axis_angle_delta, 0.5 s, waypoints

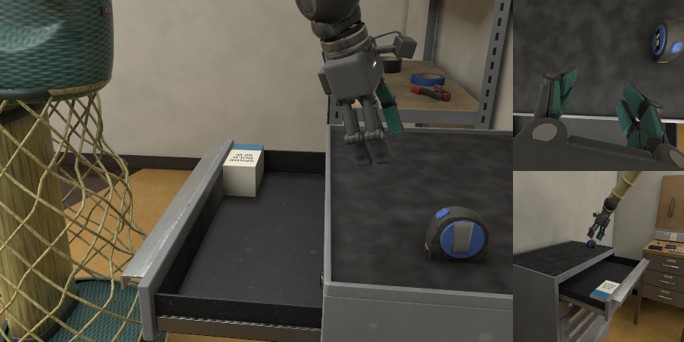R 854 -565 1078, 37 15 -92, -28 -92 -27, 71. Camera 769 -1290 1308, -13 92 -37, 99 13 0

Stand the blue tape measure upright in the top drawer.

position: 5.4 -12.4 1.5; rotation: -0.75 -0.16 0.65 22.5
